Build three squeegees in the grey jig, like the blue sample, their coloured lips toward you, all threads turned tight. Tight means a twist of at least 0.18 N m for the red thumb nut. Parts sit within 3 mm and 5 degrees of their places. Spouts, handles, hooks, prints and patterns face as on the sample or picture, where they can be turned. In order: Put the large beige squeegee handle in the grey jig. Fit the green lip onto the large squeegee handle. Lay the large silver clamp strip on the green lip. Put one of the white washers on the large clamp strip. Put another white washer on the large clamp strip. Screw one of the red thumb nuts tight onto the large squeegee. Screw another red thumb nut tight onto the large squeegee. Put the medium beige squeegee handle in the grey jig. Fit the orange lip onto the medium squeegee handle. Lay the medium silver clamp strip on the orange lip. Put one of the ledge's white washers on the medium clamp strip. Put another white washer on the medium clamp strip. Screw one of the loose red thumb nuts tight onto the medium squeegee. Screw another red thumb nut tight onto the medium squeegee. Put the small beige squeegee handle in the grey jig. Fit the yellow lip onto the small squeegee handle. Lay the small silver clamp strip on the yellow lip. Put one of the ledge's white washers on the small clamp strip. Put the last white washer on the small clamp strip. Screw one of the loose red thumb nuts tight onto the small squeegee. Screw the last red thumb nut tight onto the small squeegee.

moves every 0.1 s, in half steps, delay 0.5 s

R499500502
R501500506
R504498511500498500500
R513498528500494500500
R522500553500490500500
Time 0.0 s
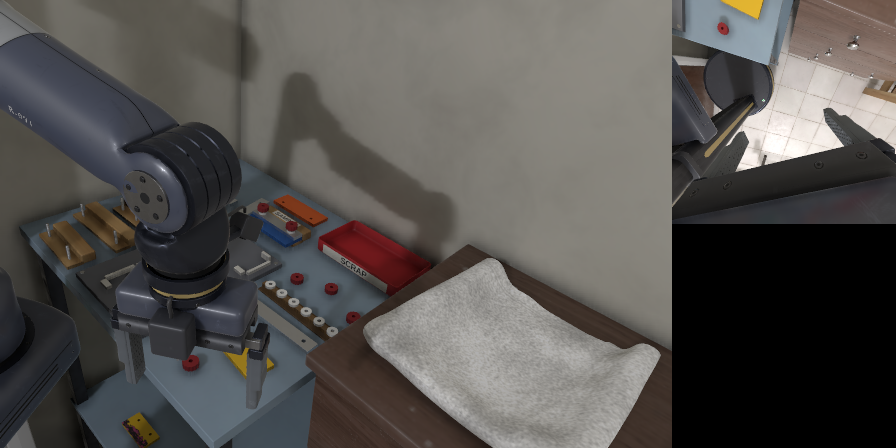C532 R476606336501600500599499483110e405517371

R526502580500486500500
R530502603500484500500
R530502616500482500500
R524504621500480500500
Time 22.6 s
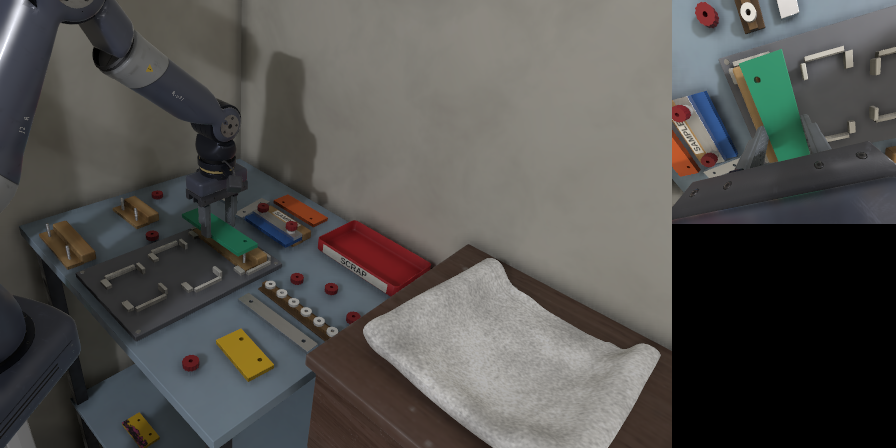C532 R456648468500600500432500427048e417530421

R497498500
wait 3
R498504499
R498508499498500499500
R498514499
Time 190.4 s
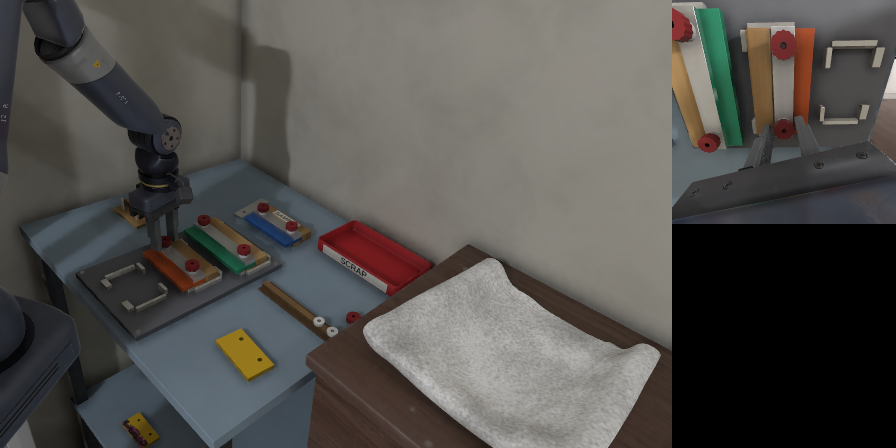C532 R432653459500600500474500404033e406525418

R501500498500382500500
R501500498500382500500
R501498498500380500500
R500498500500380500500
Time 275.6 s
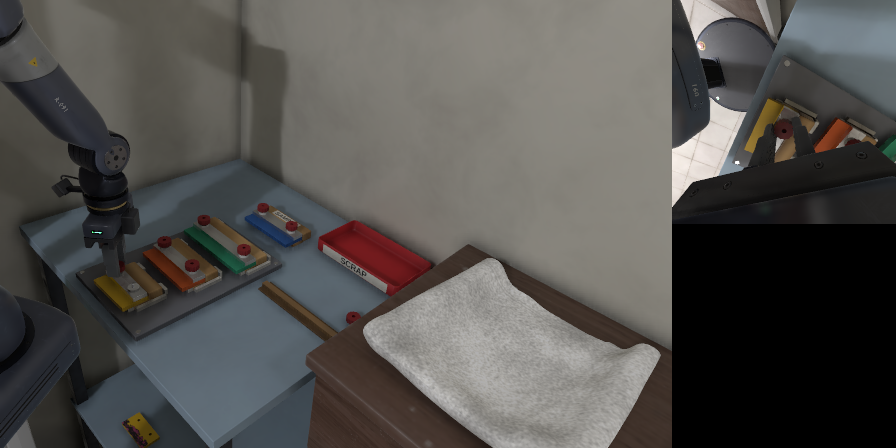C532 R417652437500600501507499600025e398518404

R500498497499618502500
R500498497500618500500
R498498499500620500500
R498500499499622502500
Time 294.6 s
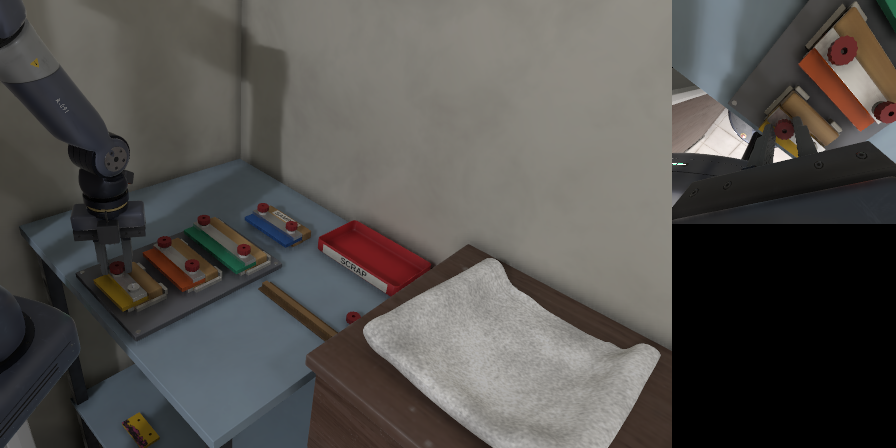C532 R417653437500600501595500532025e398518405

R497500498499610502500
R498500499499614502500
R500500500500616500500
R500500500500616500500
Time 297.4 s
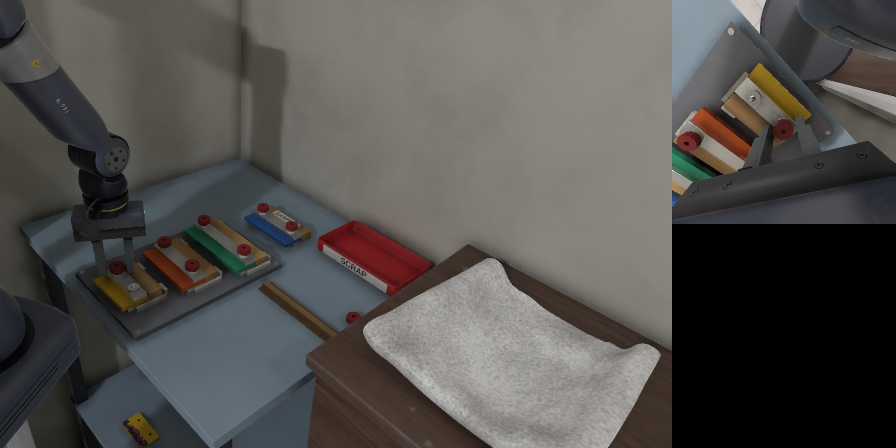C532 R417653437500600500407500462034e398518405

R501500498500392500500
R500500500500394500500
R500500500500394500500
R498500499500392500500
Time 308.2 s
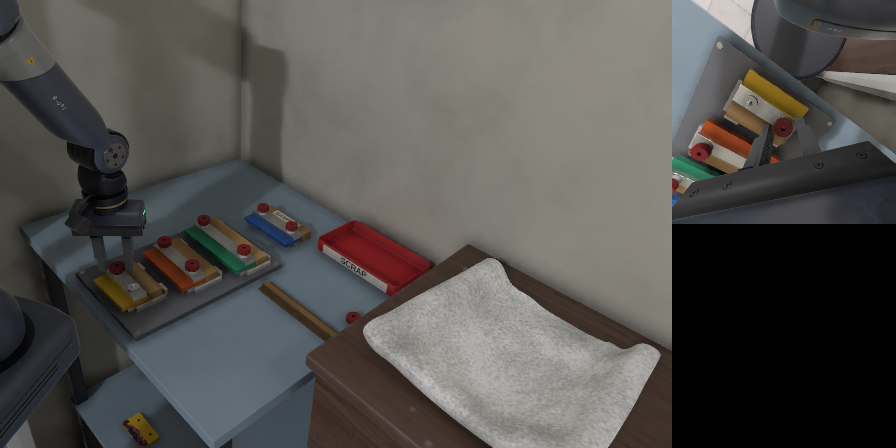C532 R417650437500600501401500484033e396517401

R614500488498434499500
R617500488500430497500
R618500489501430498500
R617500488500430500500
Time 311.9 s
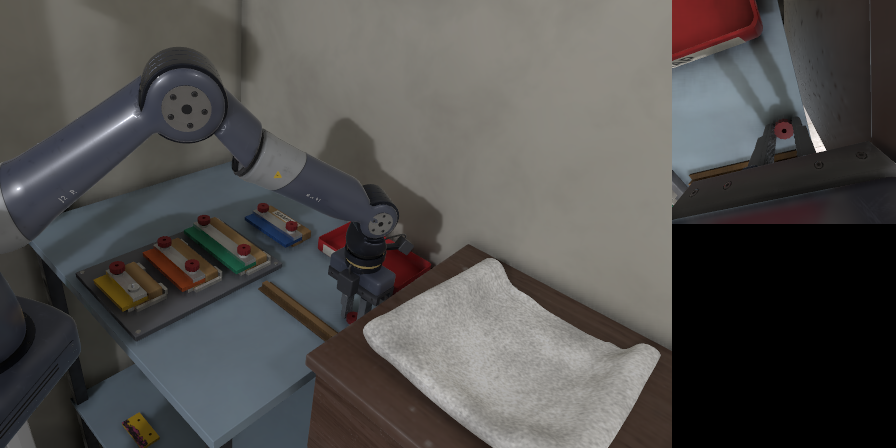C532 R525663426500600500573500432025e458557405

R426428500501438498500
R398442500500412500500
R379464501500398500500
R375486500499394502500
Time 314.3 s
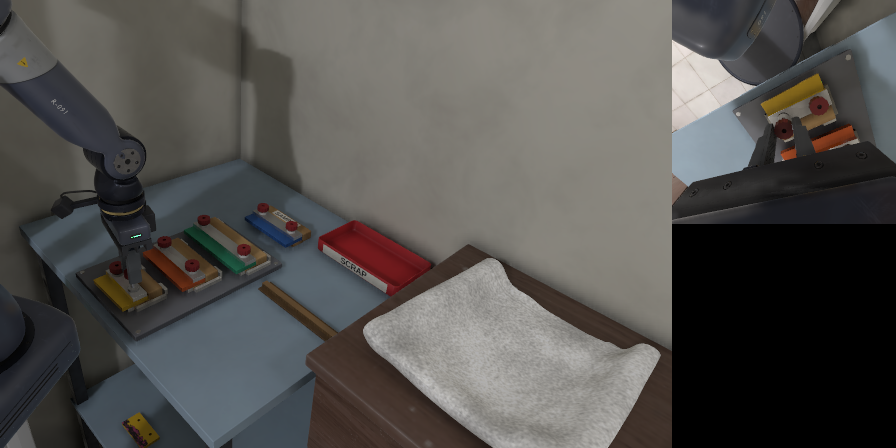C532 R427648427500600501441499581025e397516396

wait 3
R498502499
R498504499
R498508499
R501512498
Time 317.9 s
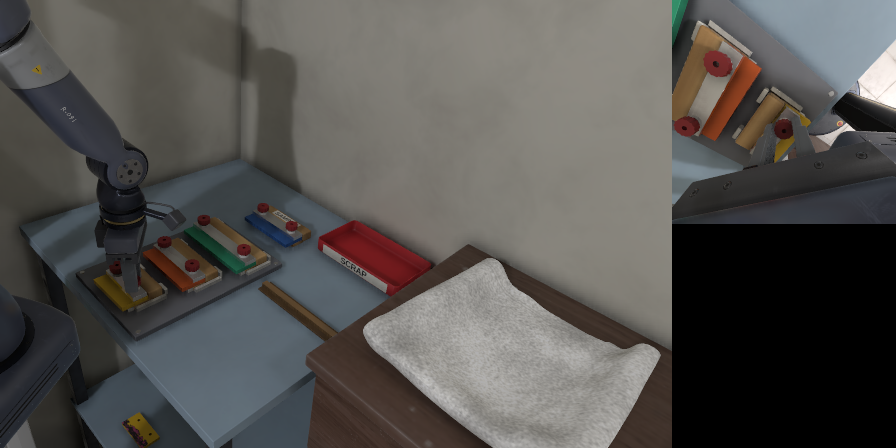C532 R427652427500600500495500400025e401518400

R498502499500614500500
R498502499500614500500
R500502500499610502500
R500502500499594502500
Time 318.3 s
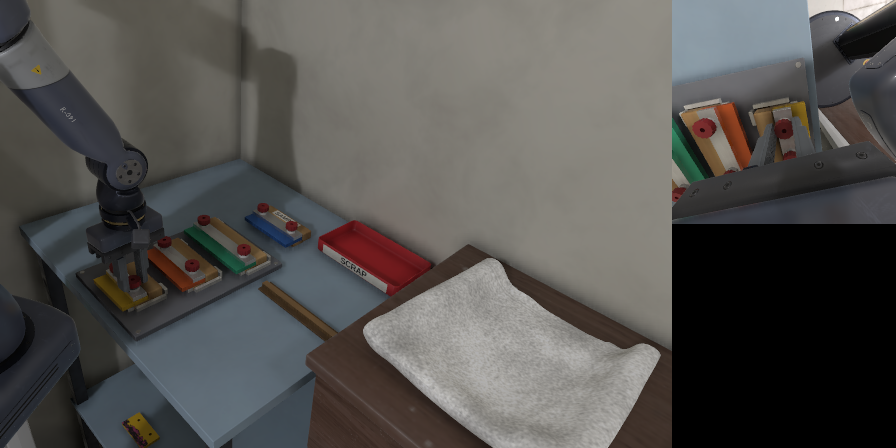C532 R427652427500600501423501436025e401518400

R500502500500574500500
R500502500500544500500
R500502500500516500500
hold
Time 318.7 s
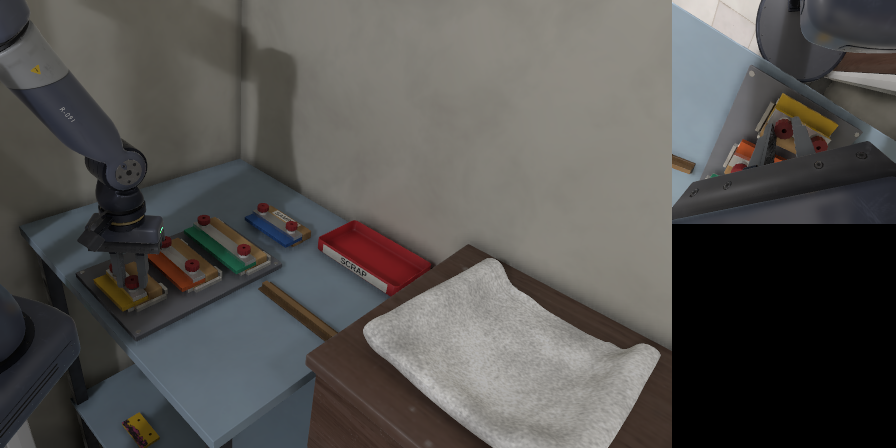C532 R427652427500600501401500514025e401518400

hold
R500502500500500500510
R500502500500500500508
hold
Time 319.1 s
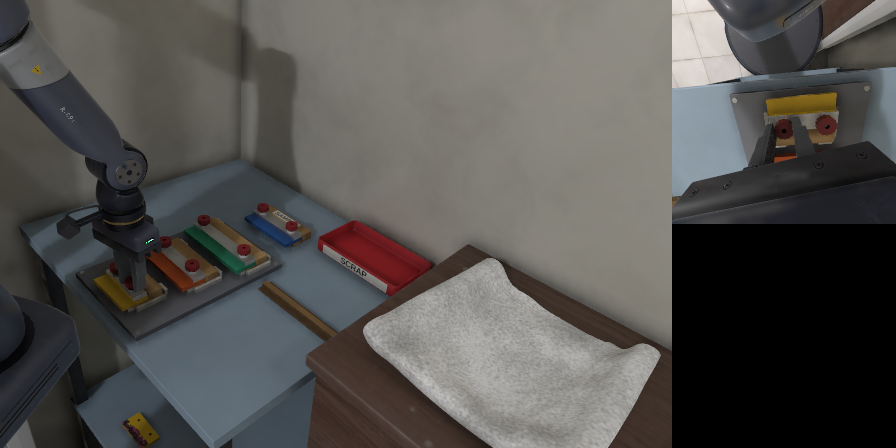C532 R427652427500600500417500555025e401518400

hold
R500500500500494500500
R500500500500456500500
R500500500500414500500
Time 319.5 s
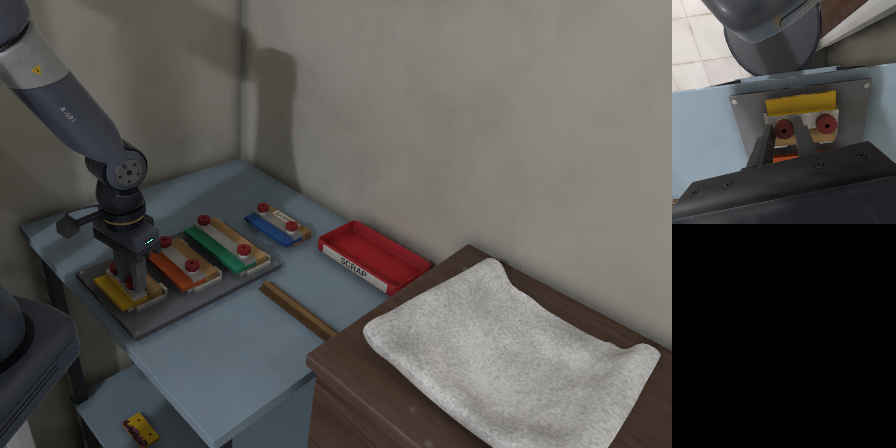C532 R427653427500600500417500556035e402518400

R500498500500392500500
R500498500500384500500
R500500500502382501500
R500500500502382501500
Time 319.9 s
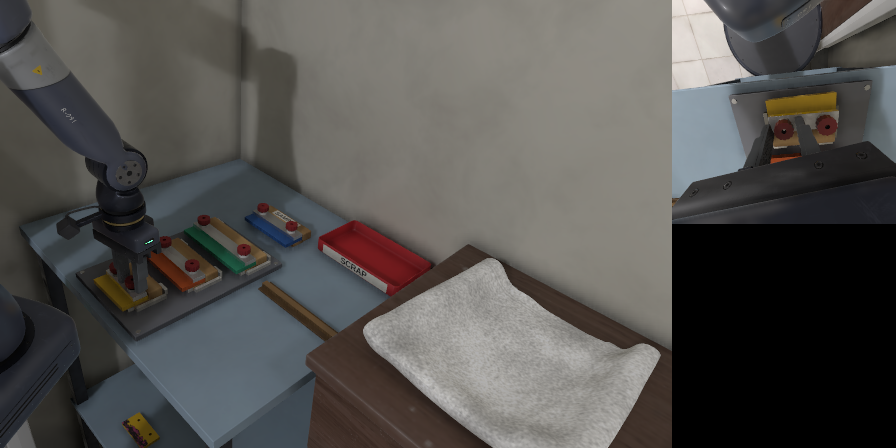C532 R427653427500600500410500544033e402518400

R500500500500382500500
R500500500500380500500
R500500500500380500500
R501500498500382500500
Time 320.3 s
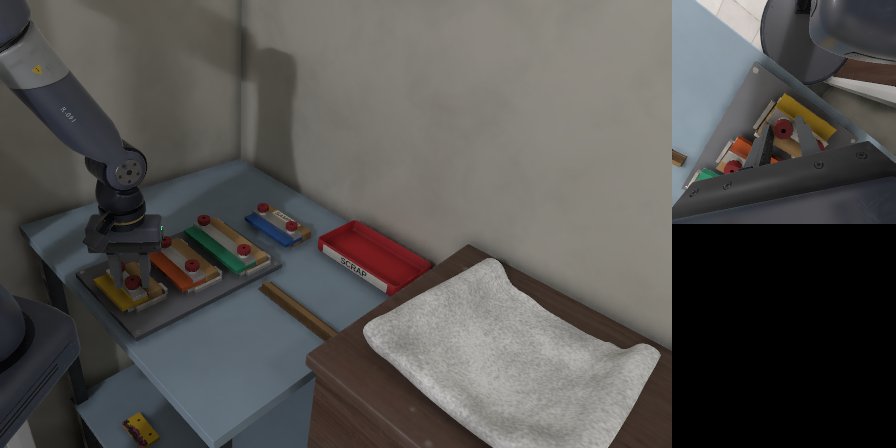C532 R427653427500600501407500462033e402518400

R501500498500382500500
R500500500500382500500
R500498500500382500500
R500498500500382500500
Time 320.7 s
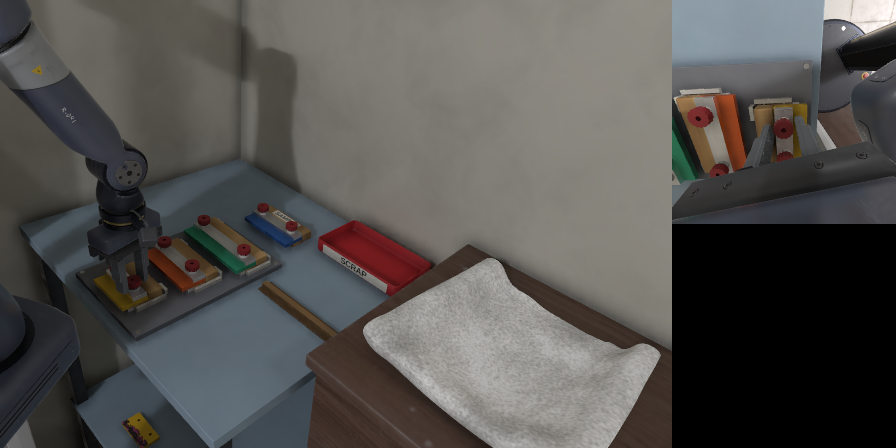C532 R427653427500600500471500404033e402518400

R500500500500382500500
R500500500500380500500
R500500500500382500500
R500500500500382500500
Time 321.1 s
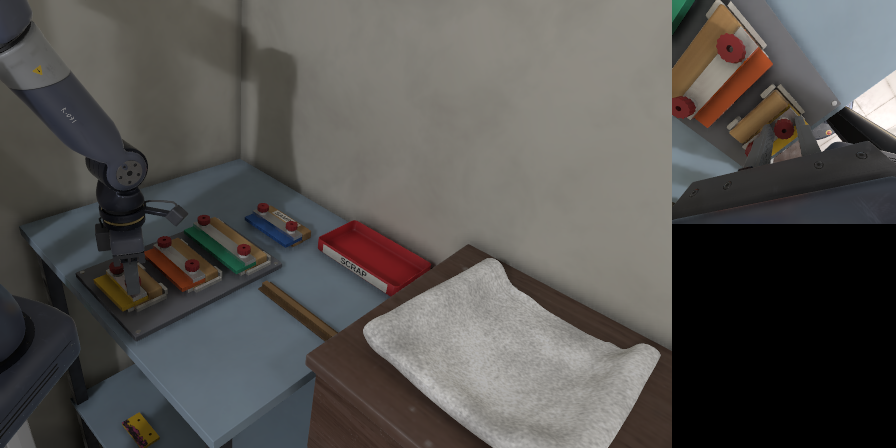C532 R427653427500600500556500417033e402518400

R500500500500380500500
R501500498500382500500
R501500498500384500500
R500500500500400500467
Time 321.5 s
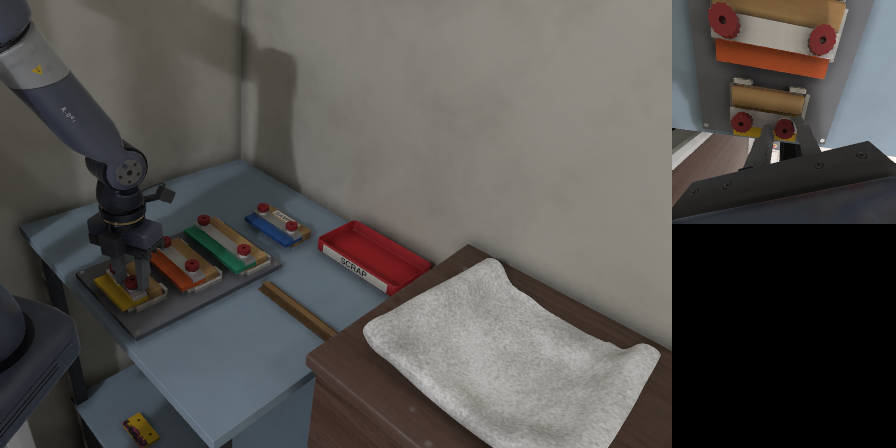C532 R427653427500600500600500491033e402518400

R500500500500438500500
R500500500500478500500
hold
R500500500500506500500
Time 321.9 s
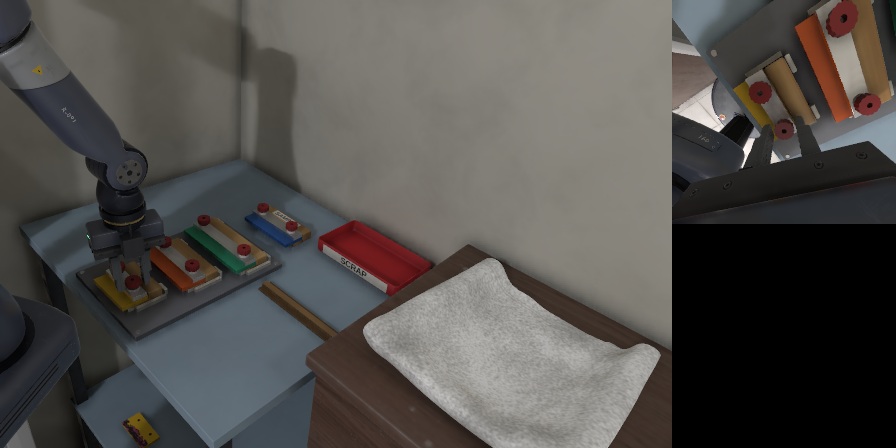C532 R427653427500600500570500571033e402518400

R500500500500536500500
R500500500500570500500
R500500500500598500500
R500500500500610500500
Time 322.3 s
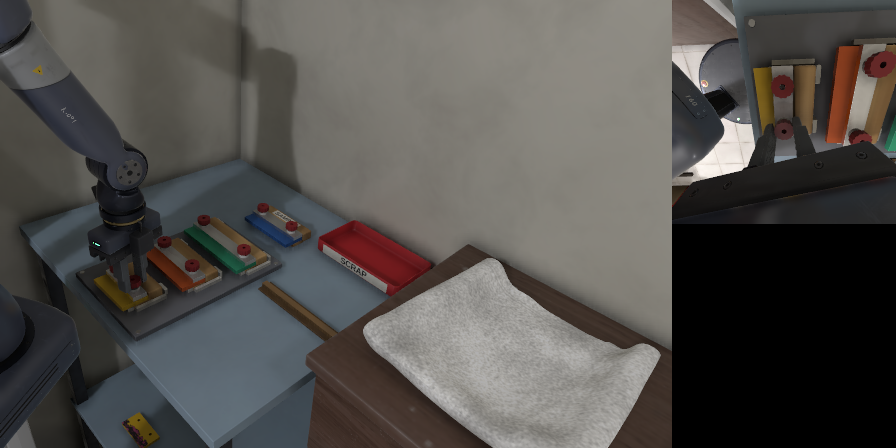C532 R427653427500600500548500588025e402518400

R500498500500618500500
R500498500500620500500
R498500499500618500500
R498500499500620500500
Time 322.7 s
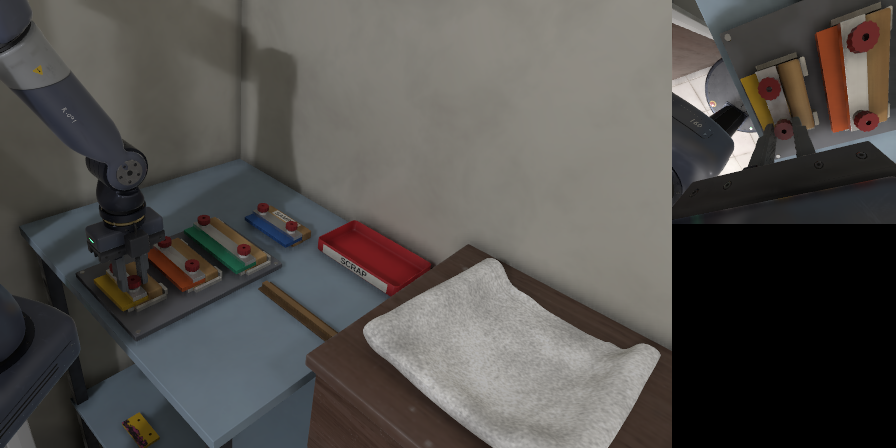C532 R427653427500600500582500557025e402518400

R498500499500620500500
R498500499502620501500
R498500499502618501500
R498500499499620502500
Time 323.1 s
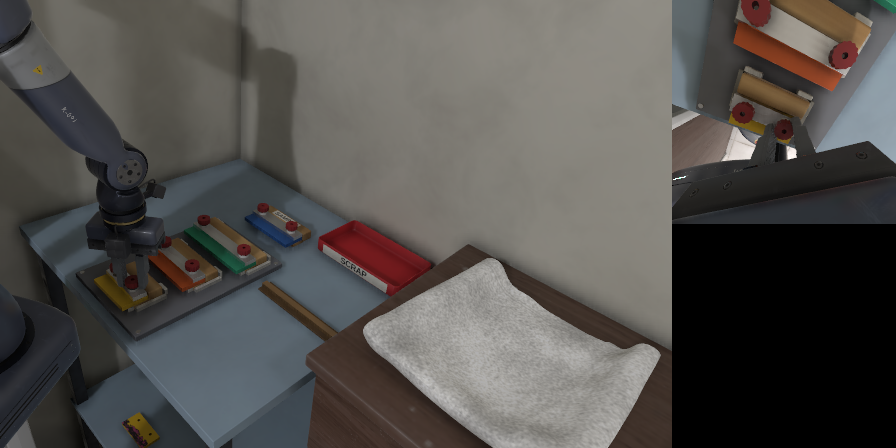C532 R427653427501600500596500473025e402518400

R497498500499620502500
R497498500500618500500
R497500500500620500500
R498500499502622501500
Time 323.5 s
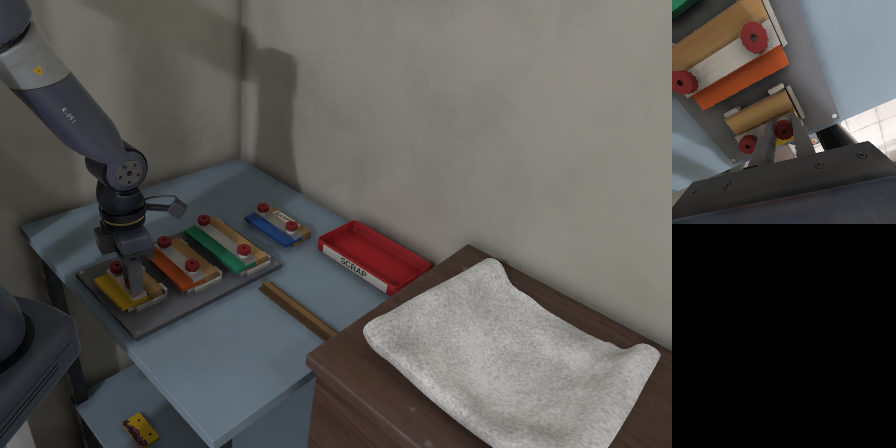C532 R427653427501600501540501408025e402518400

R497500500502618501500
R499500502500618500500
R499500502500618500500
R499500502502616501500
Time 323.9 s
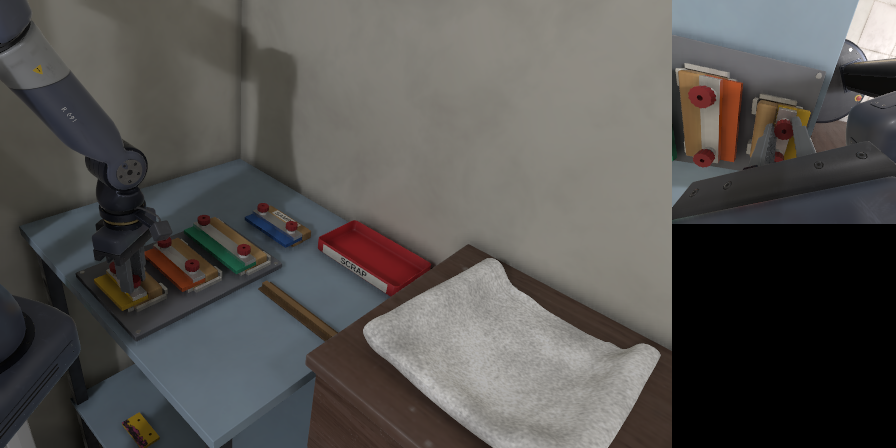C532 R427653427501600500454500411025e402518400

R499500502502604501500
R499498502499590502500
R499498502499554502500
hold
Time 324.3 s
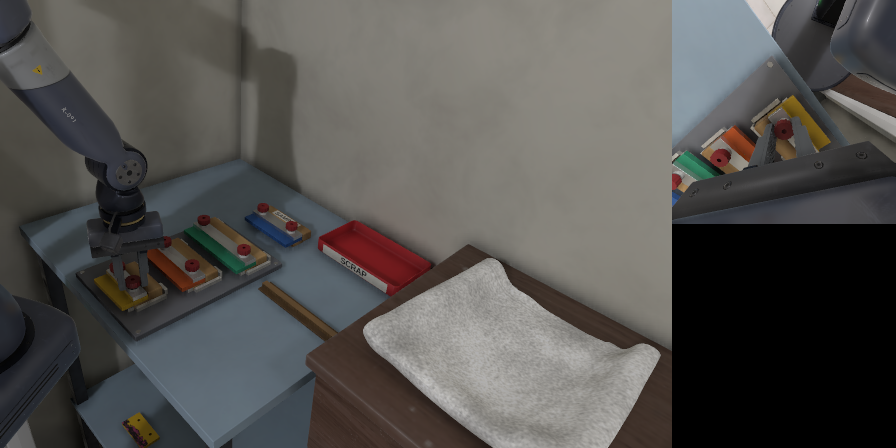C532 R427653427501600500402501480025e402518400

R498500499502502501500
hold
hold
R499498502500500500510
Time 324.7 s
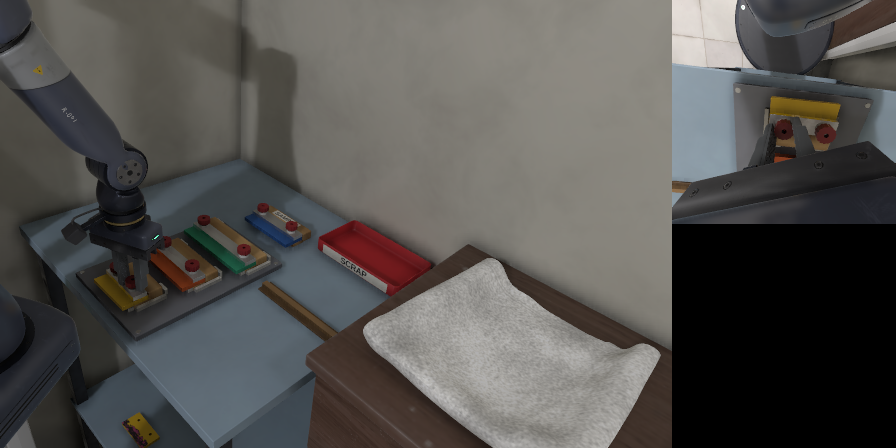C532 R427653427500600500409500541025e402518400

R499498502500500500508
hold
hold
R501500498500492500500
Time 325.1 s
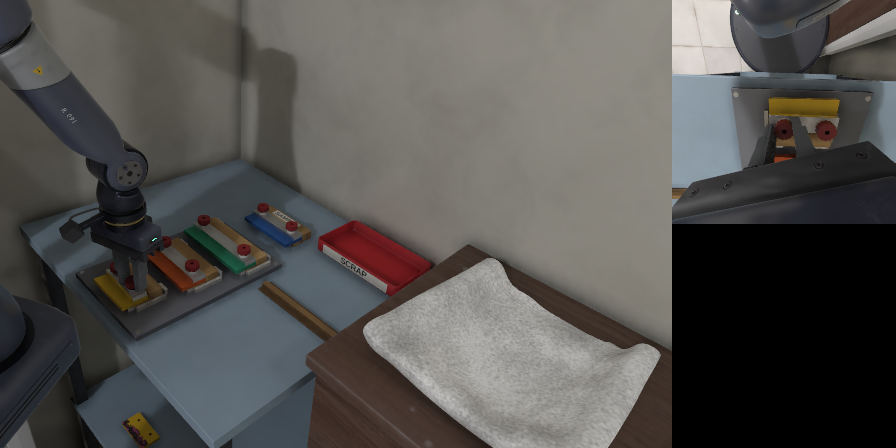C532 R427653427500600500409500542025e402518400

R501500498500456500500
R500500500500414500500
R500500500500392500500
R500500500500382500500
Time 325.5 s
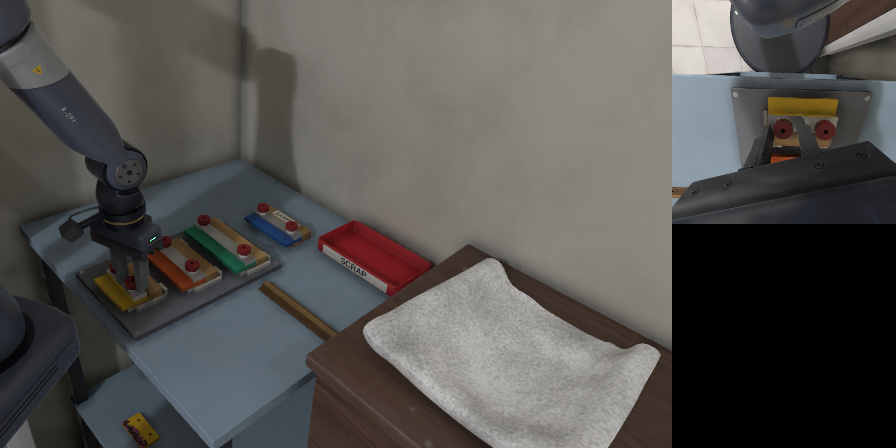C532 R427653427500600500409500542033e402518400

R500500500500382500500
R500500500500382500500
R500500500500384500500
R500500500500380500500
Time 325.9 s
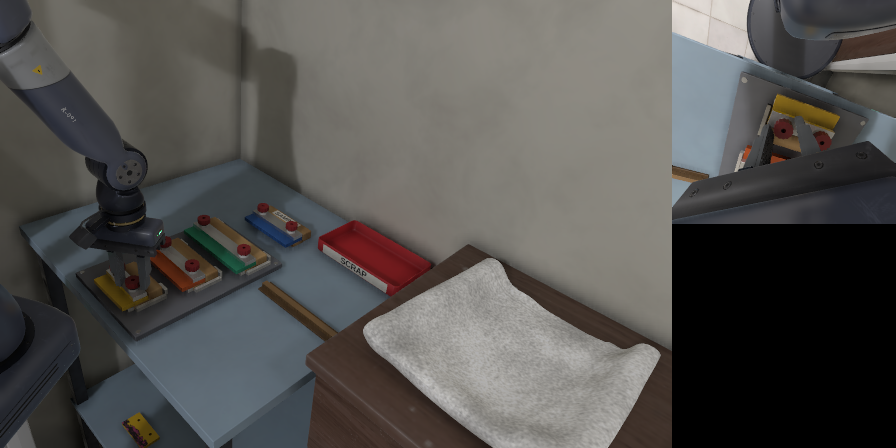C532 R427653427500600500401500489033e402518400

R500500500499378502500
R501500498499380502500
R501500498502380501500
R498500499502382501500
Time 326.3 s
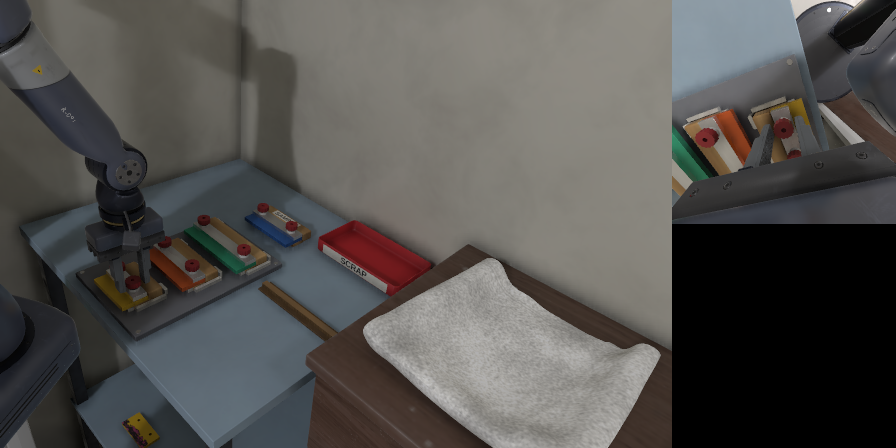C532 R427653427501600500444501417033e402518400

R500500500500380500500
R500500500500380500500
R500498500500380500500
R500498500500382500500
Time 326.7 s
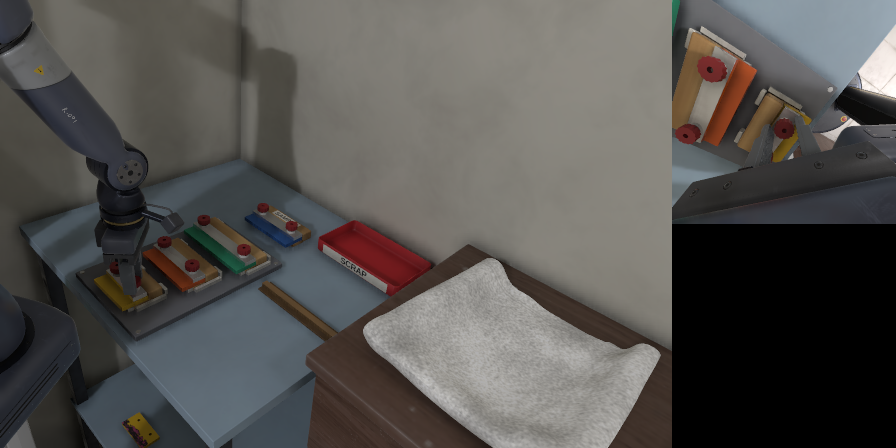C532 R427653427500600500530501405033e402518400

R500500500500382500500
R500500500500382500500
R501500498500380500500
R501500498500384500500
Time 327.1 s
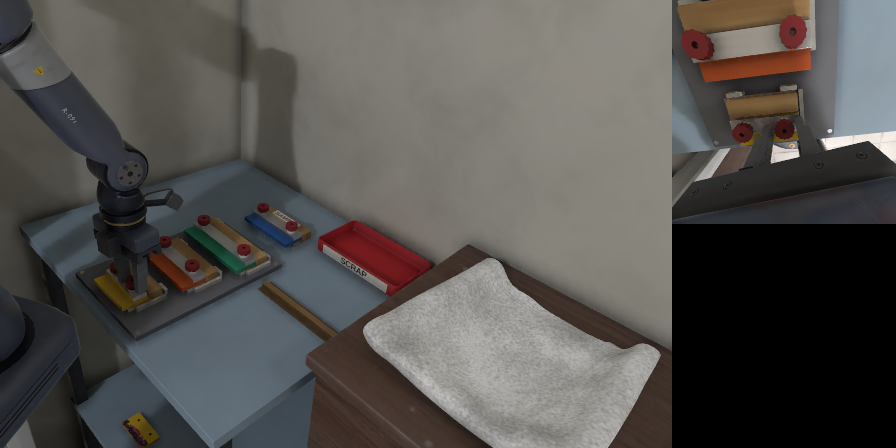C532 R427653427500600500593500464033e402518400

R500500500502388501500
R500500500502400501467
R500500500500436500500
hold
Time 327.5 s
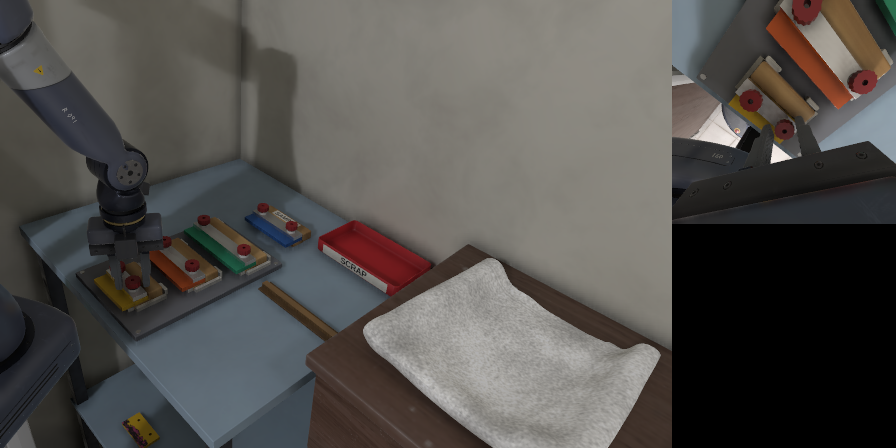C532 R427653427500600500587500550033e402518400

R500498500500496500500
R498500499500506500500
R498500499500536500500
R500498500500570500500
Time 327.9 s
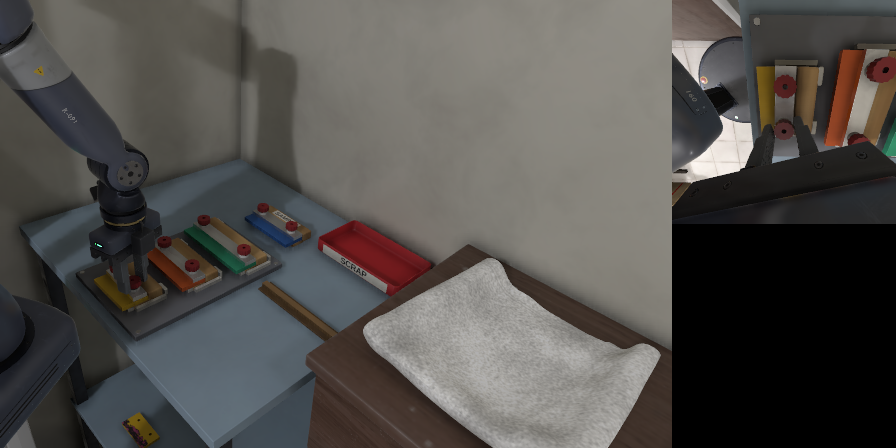C532 R427653427500600500535500593026e402518401

R500500500500596500500
R500500500500610500500
R500498500500616500500
R500498500500618500500
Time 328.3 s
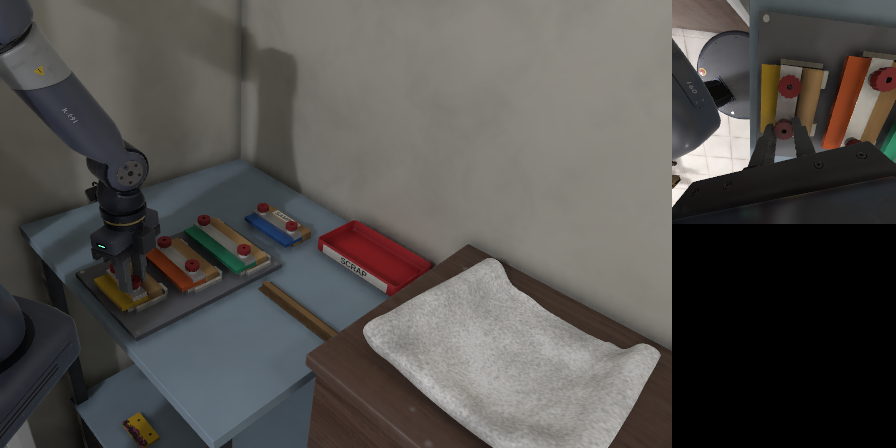C532 R427653427500600500544500590025e402518400

R498500499500622500500
R498500499500620500500
R498500499499620502500
R498500499499622502500
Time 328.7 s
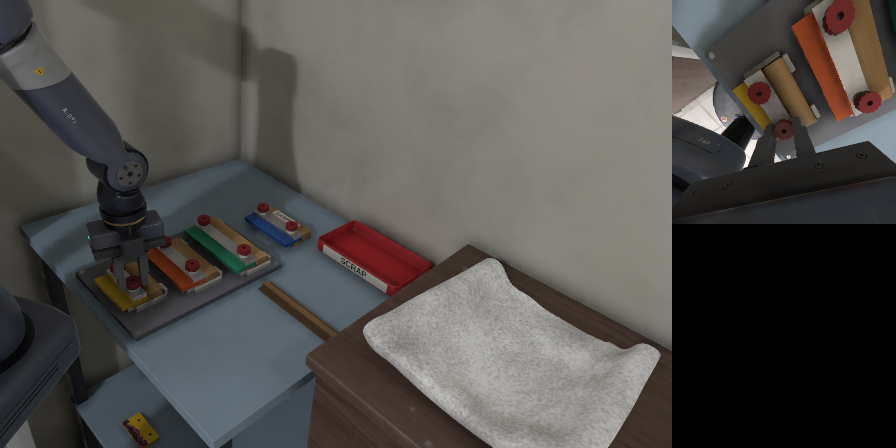C532 R427653427500600501594500533025e402518400

R498498499499620502500
R498498499500618500500
R498500499500618500500
R498500499500622500500
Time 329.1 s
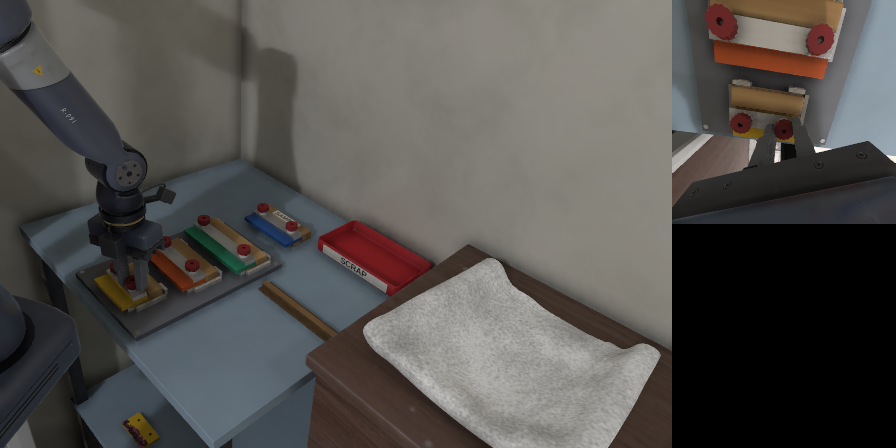C532 R427653427500600501585500447025e402518400

R498500499500618503500
R498500499502620501500
R497498500500620500500
R497498500499620502500
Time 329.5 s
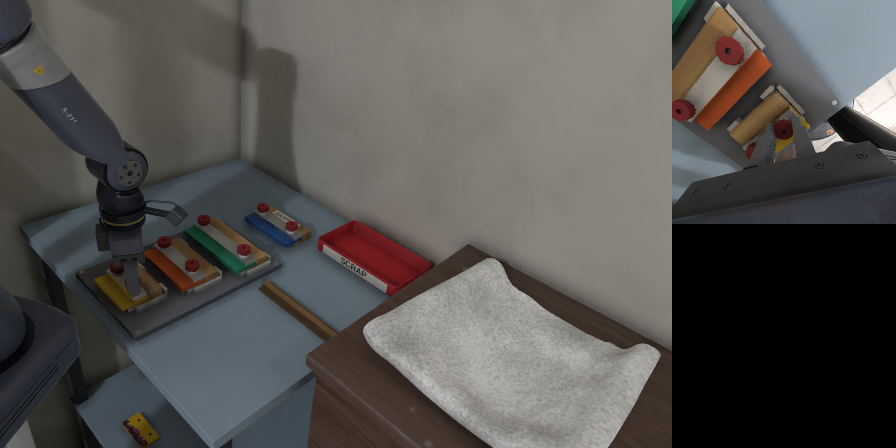C532 R427653427501600500512500401025e402518400

R499500502499620502500
R500500500500616500500
R500500500500606500500
R500498500502586501500
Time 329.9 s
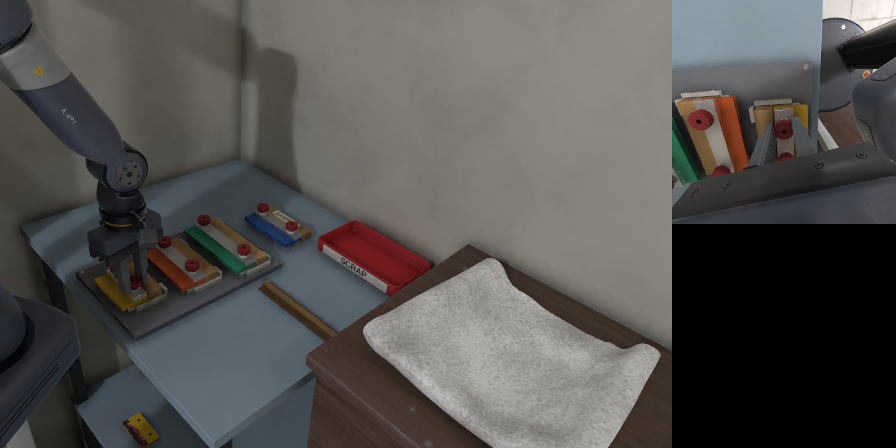C532 R427653427501600501431501428025e402518400

R499498502500550500500
R499498502500518500500
hold
hold
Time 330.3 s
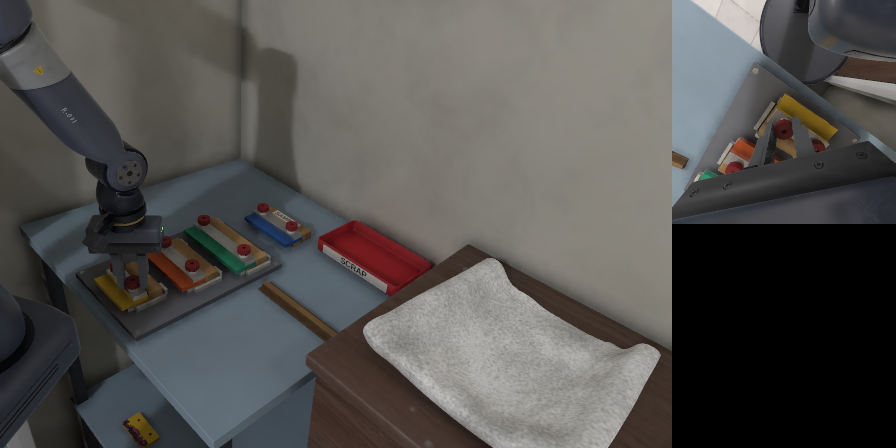C532 R427653427500600500400500505025e402518400

R498500499502500501510
R498500499502500501508
hold
hold
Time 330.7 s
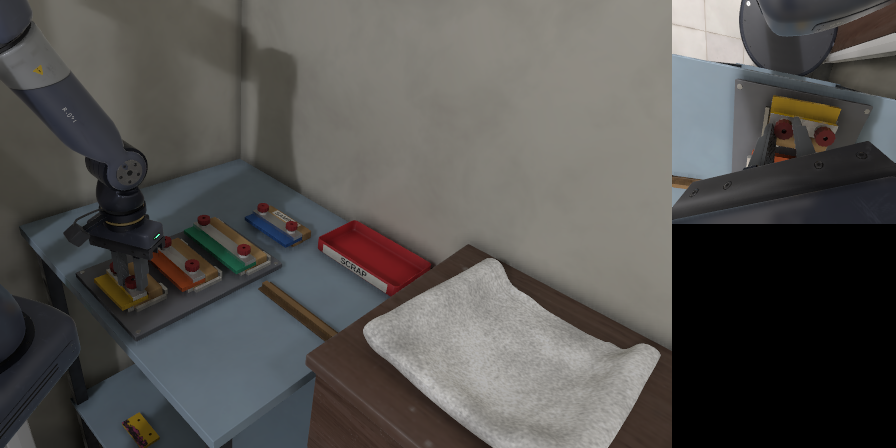C532 R427653427501600500404501527025e402518400

R502498501500492500500
R502500501500454500500
R500500500500414500500
R498500499500392500500
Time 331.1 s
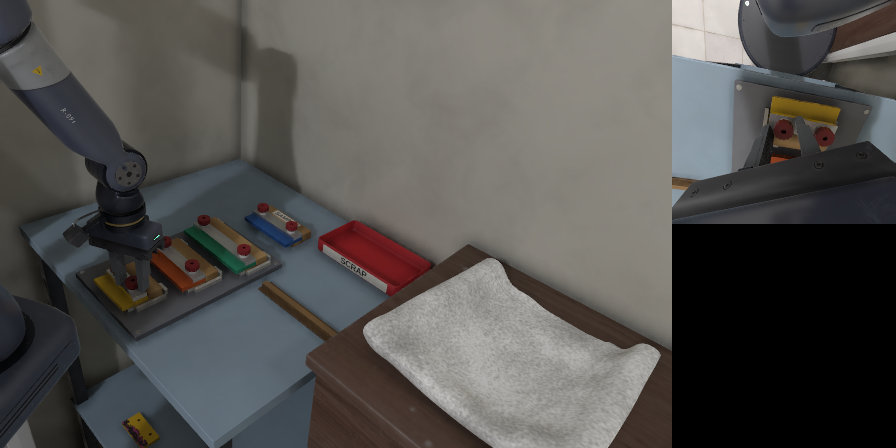C532 R427653427500600501404500527033e402518400

R500500500500384500500
R500500500500380500500
R500500500500380500500
R500500500500382500500
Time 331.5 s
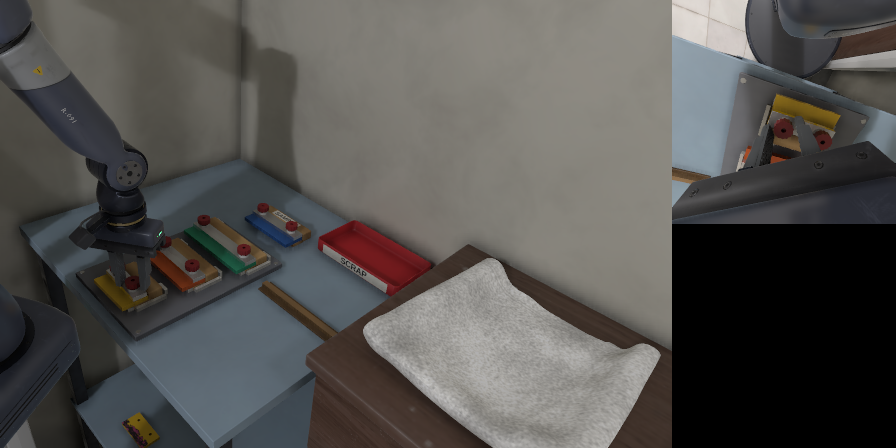C532 R427653427500600501400500494033e402518400

R500500500500380500500
R501500498500382500500
R501500498500382500500
R500500500500382500500
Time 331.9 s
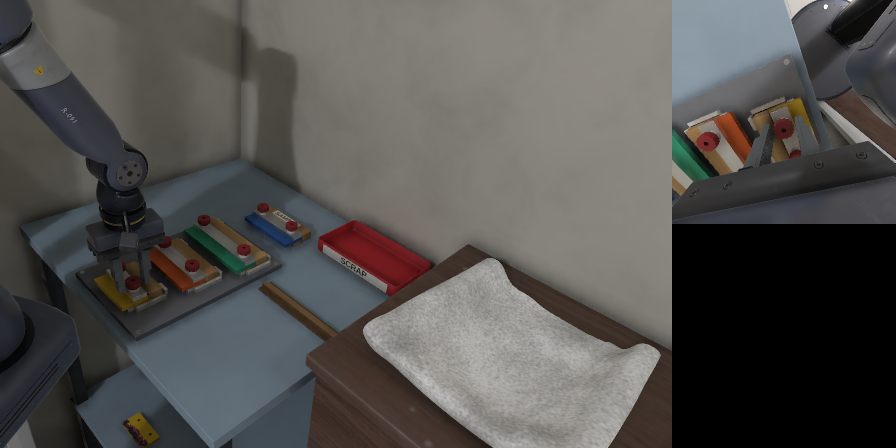C532 R427653427500600500440500420033e402518400

R500500500500382500500
R500500500500382500500
R500498500500380500500
R500498500500382500500
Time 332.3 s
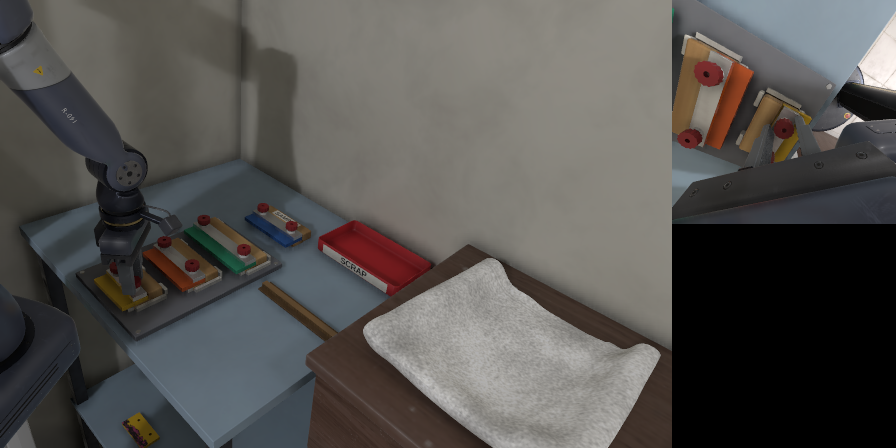C532 R427653427500600500525500403033e402518401

R500500500500380500500
R500500500500382500500
R501500498500382500500
R501500498500380500500
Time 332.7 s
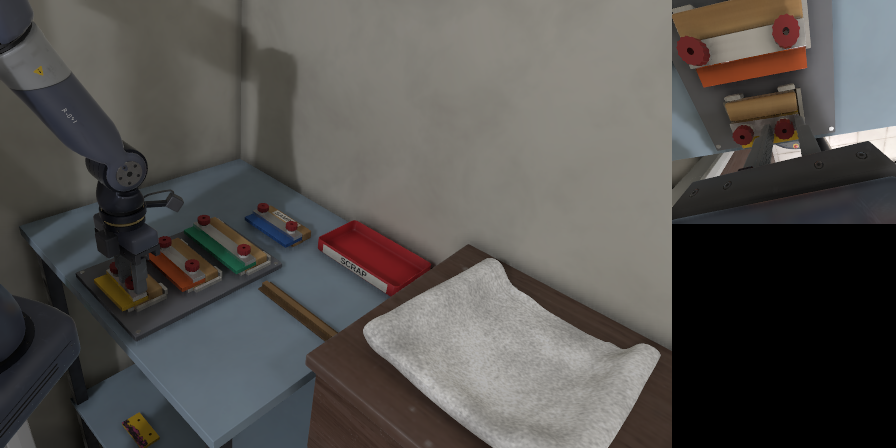C532 R427653427500600501591500458033e402518400

R500500500500382500500
R500500500500388500500
R500500500500396500467
R500498500500436500500
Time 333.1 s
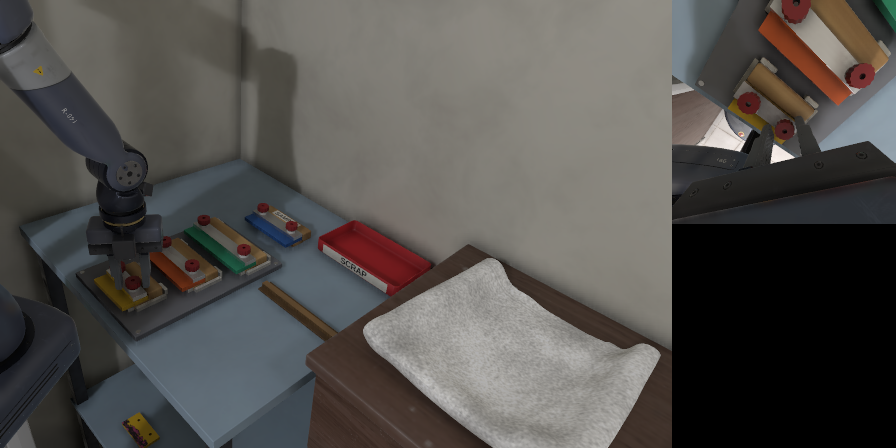C532 R427653427500600501590500544033e402518400

hold
hold
R498500499500506500500
R498500499500536500500
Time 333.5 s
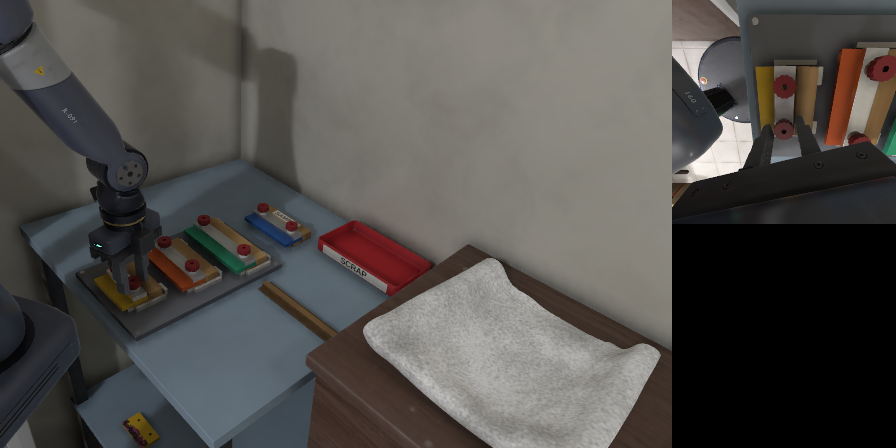C532 R427653427500600500528500596030e402518401

R500500500500570500500
R500500500500598500500
R500498500500612500500
R500498500500618500500
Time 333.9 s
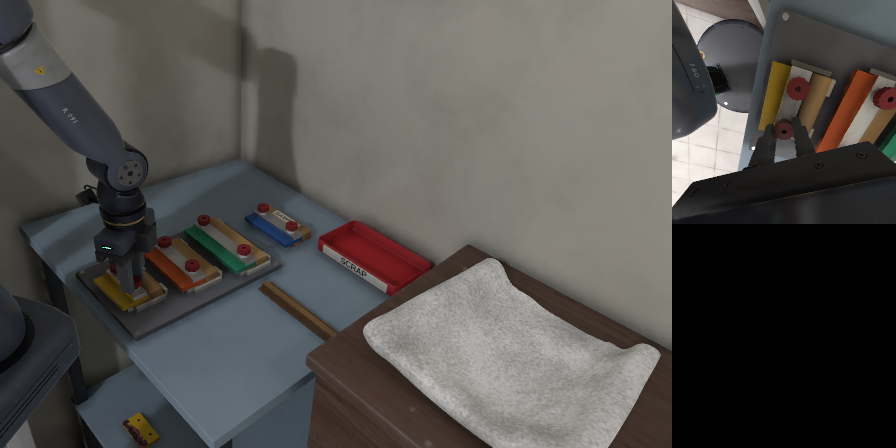C532 R427653427500600500519500598025e402518401

R500500500500618500500
R498500499500618500500
R498498499500618500500
R498498499499618502500
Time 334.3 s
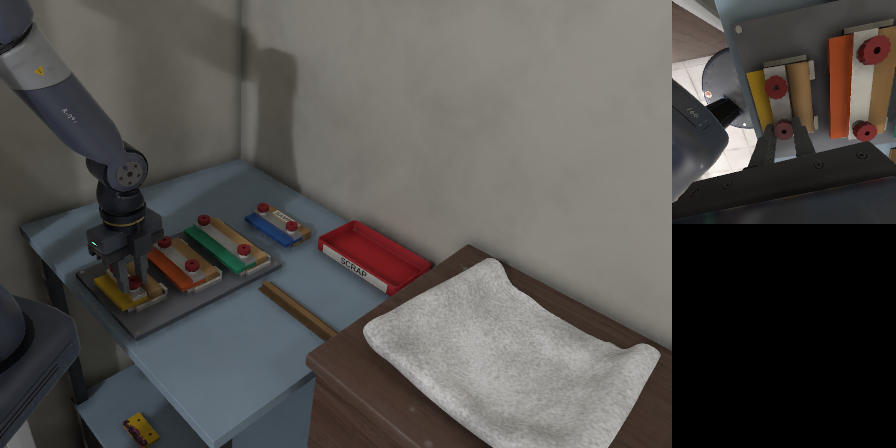C532 R427653427500600501576500565025e402518401

R498500499499618502500
R498500499500620503500
R498500499502620501500
R498498499500620500500
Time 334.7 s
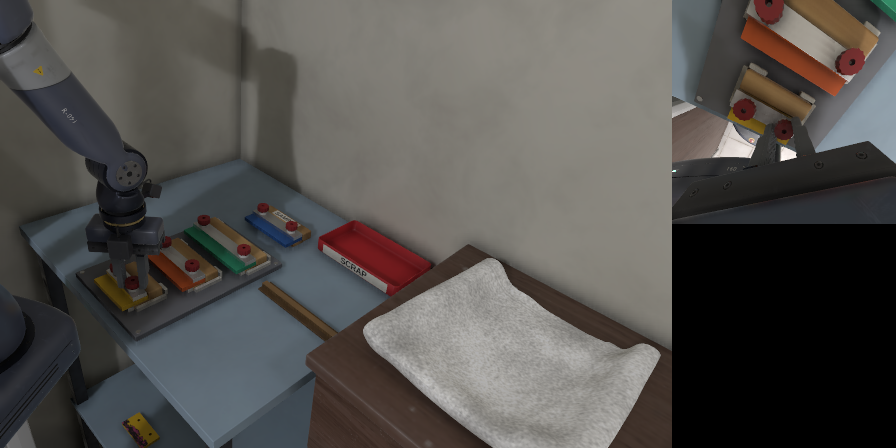C532 R427653427501600501598499482025e402518400

R498498499499620502500
R497498500500620503500
R497500500502618501500
R497500500500620500500
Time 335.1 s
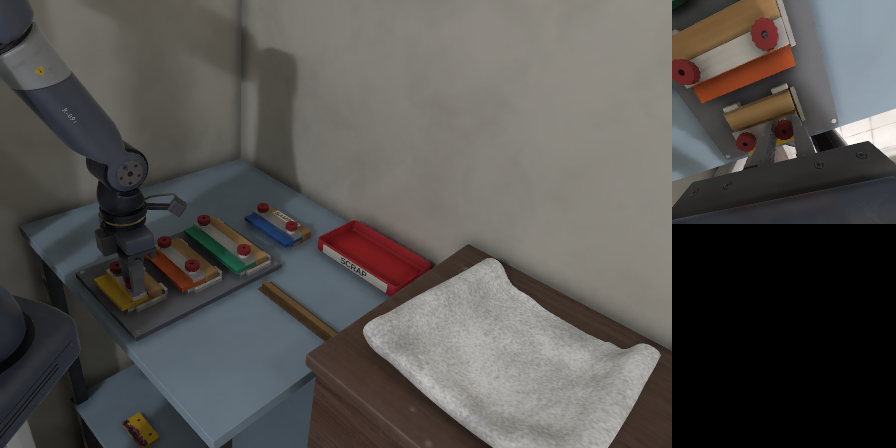C532 R427653427500600501549500413025e402518401

R497500500500620500500
R497500500500618500500
R499500502499618502500
R500500500499606502500
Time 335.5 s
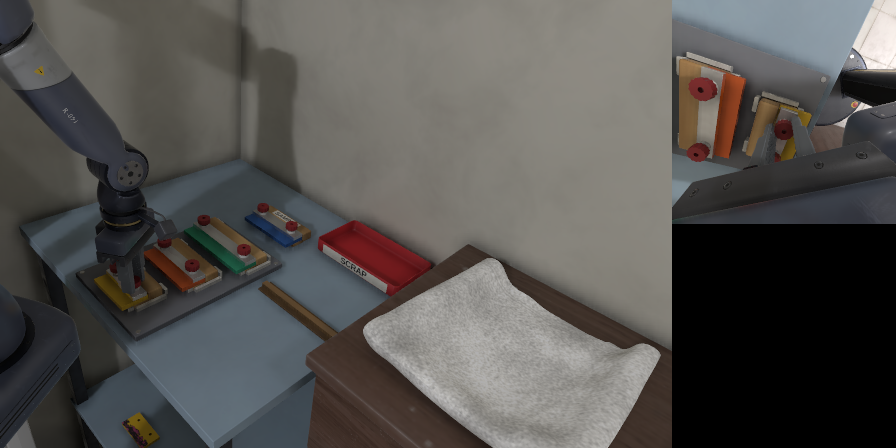C532 R427653427500600501463501407025e402518400

R500500497500588500500
R498498499500554500500
hold
hold
